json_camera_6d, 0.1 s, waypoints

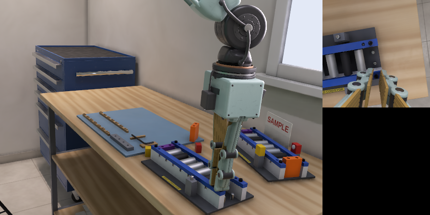R 134 164 737, -7 96 28, 28 28 -92, 15. Base. Camera 429, 6 -96 -27
{"arm": {"position": [0.134, 0.164, 0.737], "rotation": [0.959, -0.016, 0.283, 0.276, 0.284, -0.918], "gripper": 0.015}, "base": [0.000, 0.000, 0.000]}

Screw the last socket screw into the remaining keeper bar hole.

{"arm": {"position": [0.134, 0.164, 0.737], "rotation": [0.685, -0.155, 0.712, 0.725, 0.233, -0.648], "gripper": 0.015}, "base": [0.000, 0.000, 0.000]}
